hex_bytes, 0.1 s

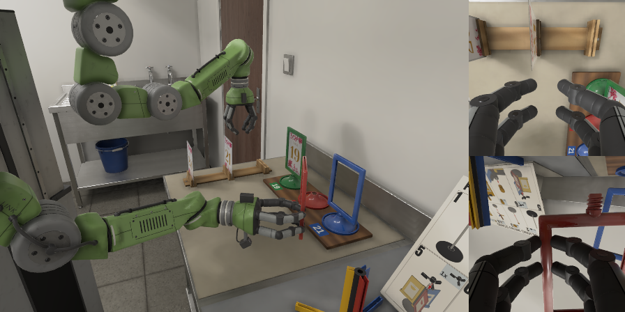R 138 398 553, 98 -1 -19, 19 10 98, 8, tips 18 -13 146, 18 11 146, -18 12 146, -18 -12 146. L 15 326 996, 0 100 -1, 95 0 30, 23, tips 19 20 146, 18 -20 147, -18 -19 146, -18 20 146. Base. Camera 541, -1 40 92, 100 2 0

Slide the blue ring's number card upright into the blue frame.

800800800800800800FFF8008008008008008008008008008008008008FC78086A800800800D05800800800800800800800800800800800800800800800
